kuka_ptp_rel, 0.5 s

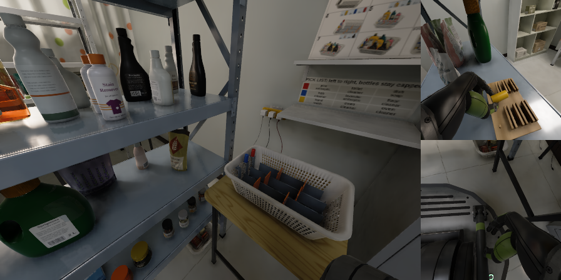R joints -31 23 -30 73 2 -22 75, 54 -184 320, -31 48 -82, 73 -43 -53, 36, tips 15 21 124, 24 72 125, 6 72 125, -10 41 66, -21 39 59. L joints 49 49 -10 58 2 -79 93, 549 701 847, 47 18 -87, 27 -96 -5, 7, tips 15 -31 125, 16 -61 125, 7 -45 63, -10 -43 56, -22 -42 51. Torso joints 289. Base. Head -29 29. Camera 100 -42 1286, 77 -42 -48, -48 -88 0

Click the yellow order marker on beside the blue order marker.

R: PTP_REL {A1 0.06, A2 0.00, A3 -0.04, A4 -0.09, A5 0.06, A6 0.04, A7 -0.01}
R: GRIP(36.3)
L: PTP_REL {A1 -24.28, A2 8.48, A3 12.63, A4 25.15, A5 8.85, A6 -9.80, A7 5.58}
L: GRIP(0.0)
